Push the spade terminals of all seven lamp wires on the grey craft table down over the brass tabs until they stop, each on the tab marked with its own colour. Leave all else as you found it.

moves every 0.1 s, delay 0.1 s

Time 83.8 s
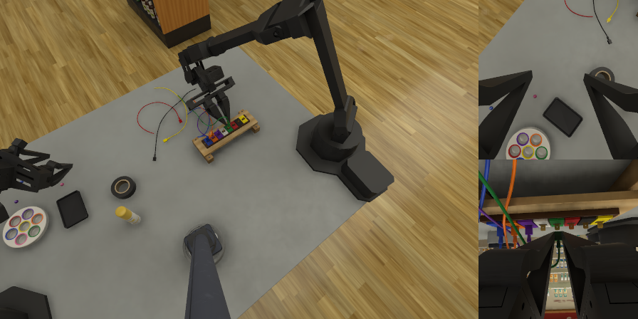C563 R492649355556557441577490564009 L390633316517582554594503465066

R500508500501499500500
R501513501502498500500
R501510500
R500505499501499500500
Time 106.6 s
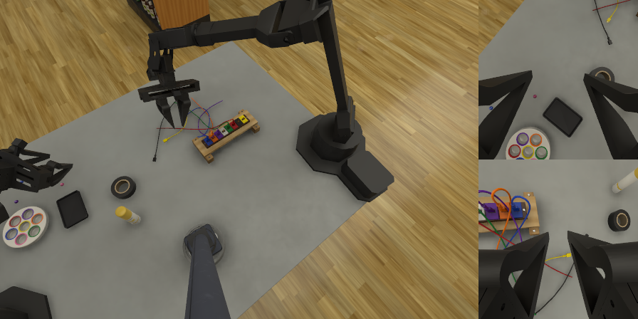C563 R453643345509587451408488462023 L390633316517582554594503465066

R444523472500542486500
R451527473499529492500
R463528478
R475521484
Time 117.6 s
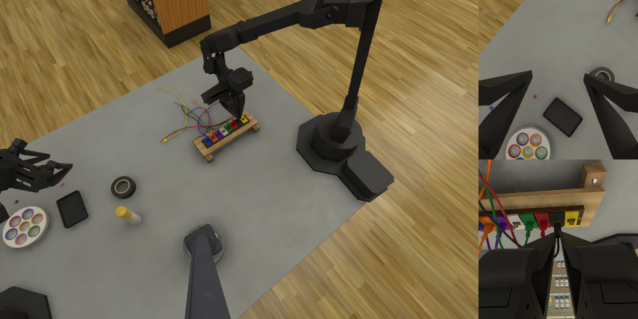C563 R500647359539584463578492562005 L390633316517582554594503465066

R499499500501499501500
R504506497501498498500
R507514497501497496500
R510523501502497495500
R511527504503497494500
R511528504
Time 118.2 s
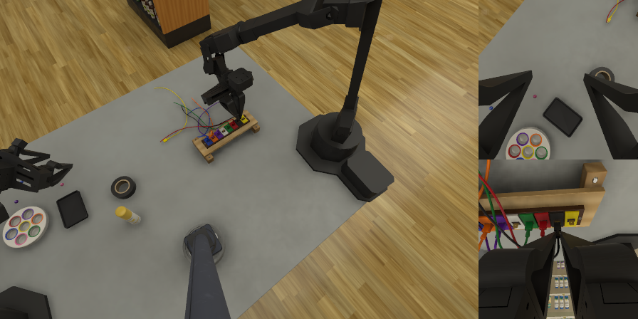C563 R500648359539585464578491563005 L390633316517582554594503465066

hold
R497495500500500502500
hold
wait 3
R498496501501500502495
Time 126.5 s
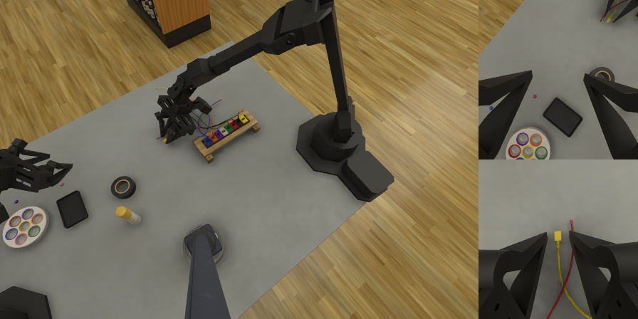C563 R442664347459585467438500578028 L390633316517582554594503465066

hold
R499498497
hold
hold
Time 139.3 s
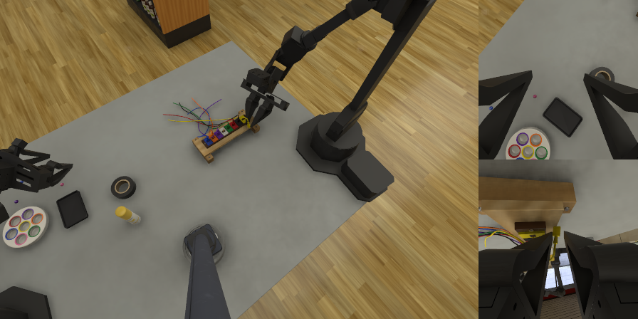C563 R507653353462566435579487440014 L390633316517582554594503465066

R497498499
R497498499500499501486
hold
hold
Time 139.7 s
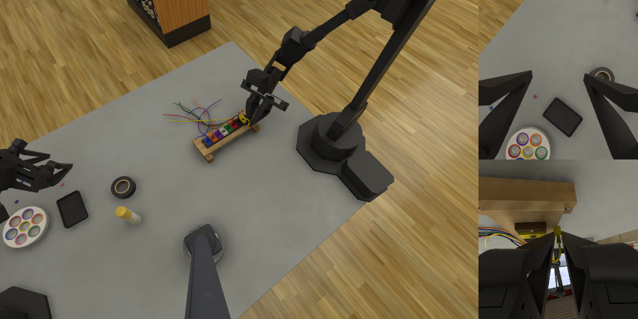C563 R507653353462566435579488440009 L390633316517582554594503465066

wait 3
R498488505502493504500
R499478509504485507500
R498475513507468509500
R497477516509452509500
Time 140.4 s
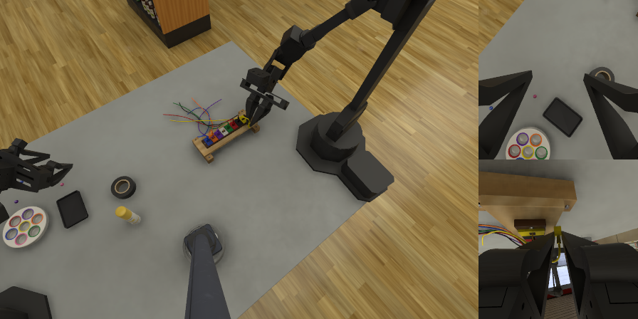C563 R508652353465566433583489445009 L390633316517582554594503465066

R495483516510438507500
R493487514510431504500
R491489515510432501500
R489490515511437499500
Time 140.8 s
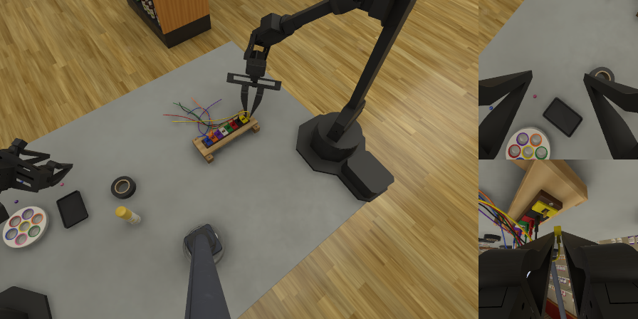C563 R507646358506571430600499508009 L390633316517582554594503465066

R487493514510449497500
R486495512508462498500
R488497509505477499500
hold
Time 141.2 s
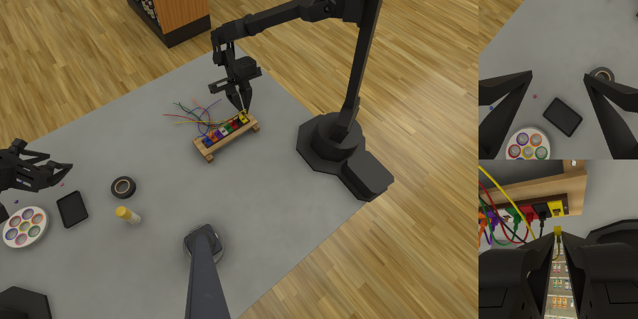C563 R505645361540576448583494555009 L390633316517582554594503465066

hold
R496496502501498501500
hold
R496496500
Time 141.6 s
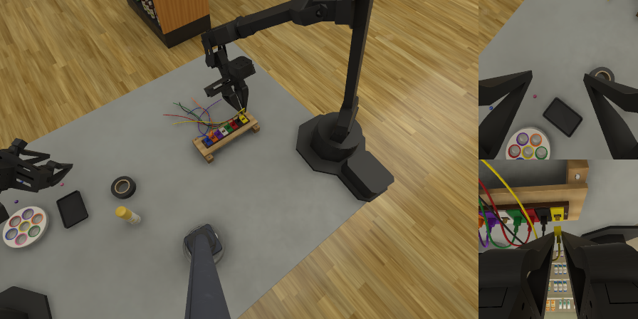C563 R504645363545576454578492562009 L390633316517582554594503465066

R496498499503499499500
R497501499505499497500
R498503498505499496500
R500503498
R499502498501499499500
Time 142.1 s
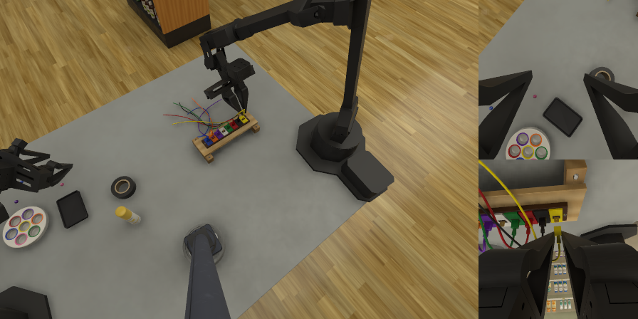C563 R504646362549576457577486563009 L390633316517582554594503465066

R499500499
hold
hold
R498499499500500501500
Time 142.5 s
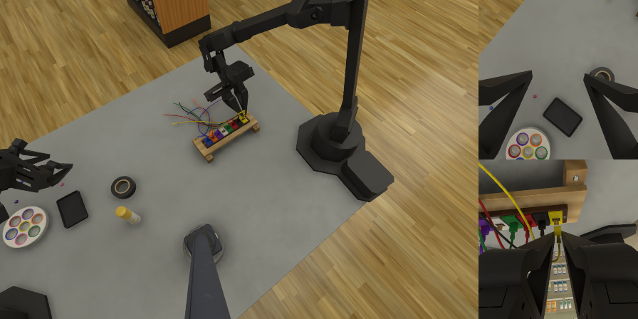C563 R504647362549576457577486563009 L390633316517582554594503465066

hold
hold
R497499499501501501500
hold
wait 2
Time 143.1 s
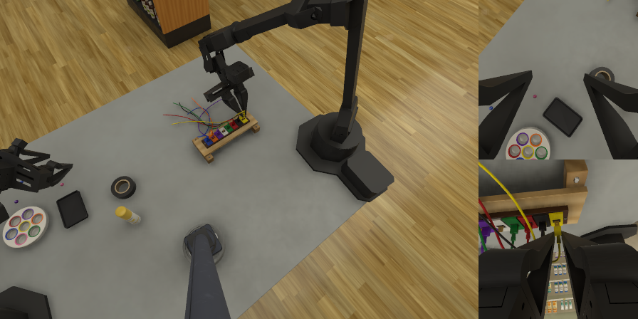C563 R504647362549576457577485562009 L390633316517582554594503465066

R499500498500500501500
R499502498
R501506499500499500500
R501509501
R501506500
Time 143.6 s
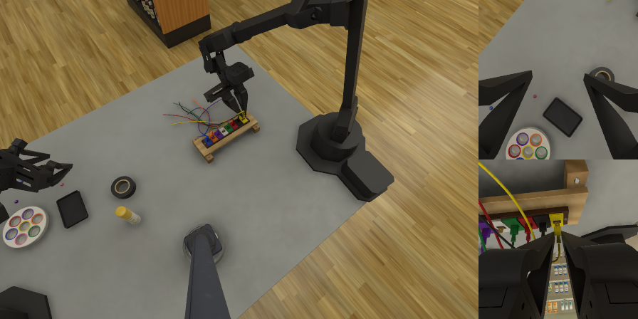C563 R504648362549576457577486562009 L390633316517582554594503465066

R500503499500499501500
R500502499
hold
hold
R501499499500499500500
R502498498500499499500
R503501500
R503504502501499499500
R501505503502499499500
R500504504502499500500
R499502504502500501500
R498499503501500501500
R498498503
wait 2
R497502503501495501500
R498505503501492501500
R499505503502496501500
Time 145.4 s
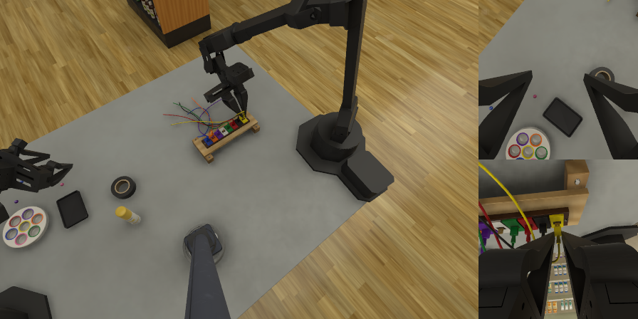C563 R504648362549576457576486563009 L390633316517582554594503465066

R501504503503505501500
R502504503503510501500
R502504503503511501500
R500501502501504501500
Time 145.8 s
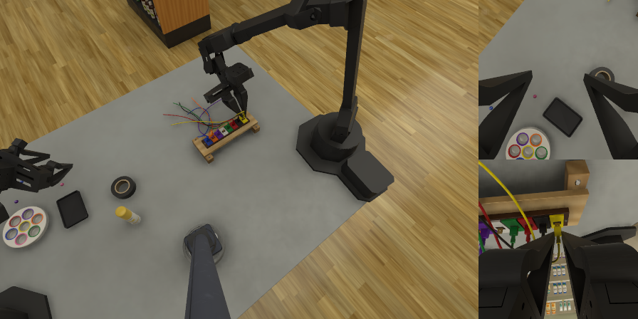C563 R504648362548577457578486561009 L390633316517582554594503465066

R498499501500497501500
R497499501500495501500
hold
hold
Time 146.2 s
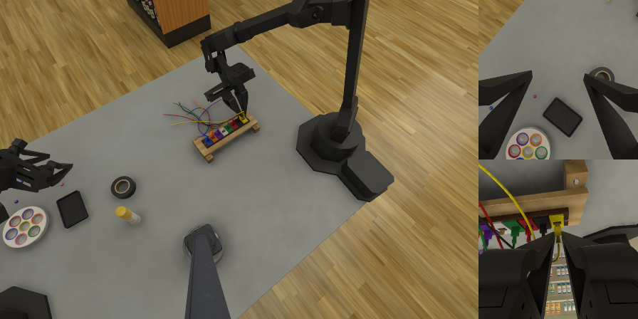C563 R504648362547577456578486561009 L390633316517582554594503465066

R497496501501499502510
R497494501501499503506
R498491500504498509500
R499488498507495515500
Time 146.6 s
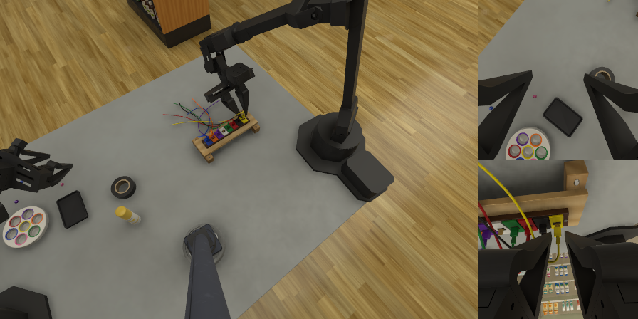C563 R504648363548577457578486561018 L390633316517582554594503465066

R498486498507496515500
R497486498506497511500
R497489499
R497491499502499504500
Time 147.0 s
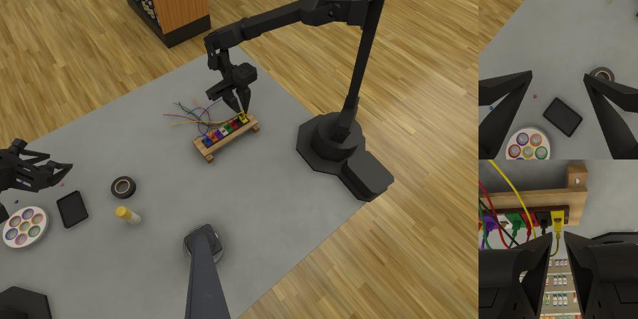C563 R503646362540584463577491563015 L390633316517582554594503465066

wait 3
R498493499
hold
hold
R500494499501499502493
R501496499
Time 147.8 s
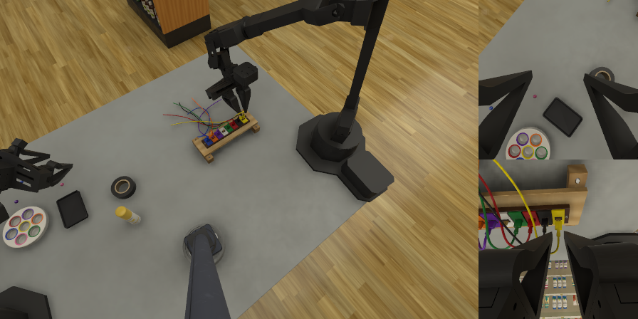C563 R503646362539585464577491563015 L390633316517582554594503465066

R501497499500499502500
R500498499
hold
hold
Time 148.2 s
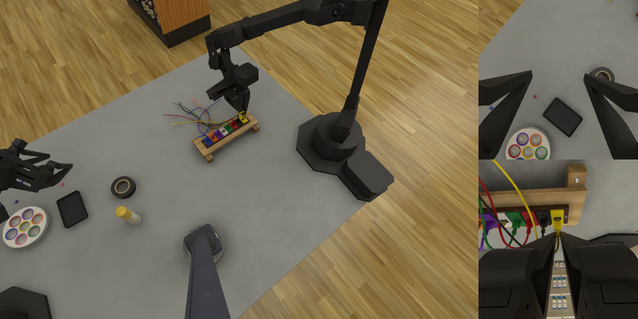C563 R504646362539585464577491563005 L390633316517582554594503465066

hold
R503505500501499499500
R507514499501498497500
R510519495500497494500
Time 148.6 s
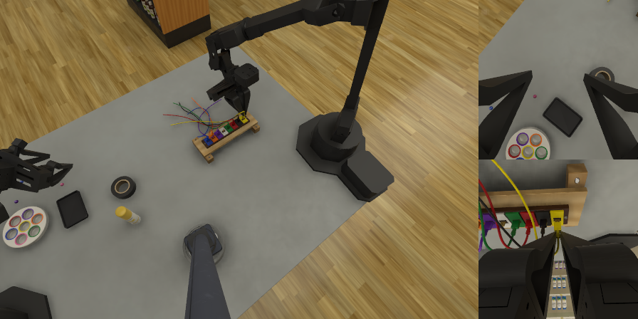C563 R504647362539585464577491564005 L390633316517582554594503465066

R513523492499496493500
R512523496500496493500
R511523501501497494500
R498496501500500502500
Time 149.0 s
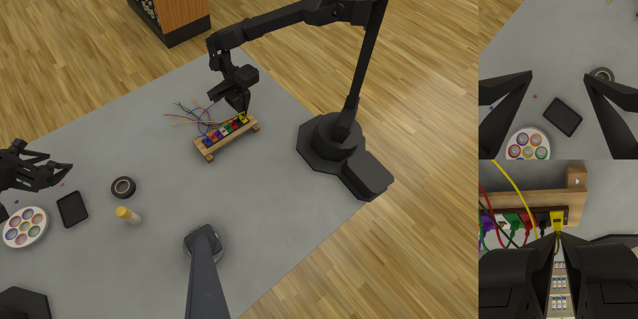C563 R504647362539585464577491564005 L390633316517582554594503465066

hold
R498495500
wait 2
R500503503502500500500
R502510505503499499500
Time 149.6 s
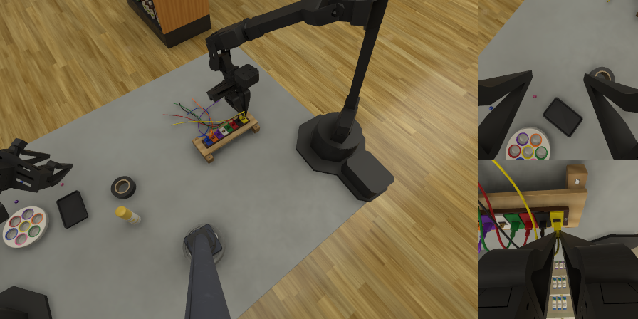C563 R504647362539585464577491563005 L390633316517582554594503465066

R507519503503498496500
R511525500502497494500
R513526499501497493500
R513526498501497493500
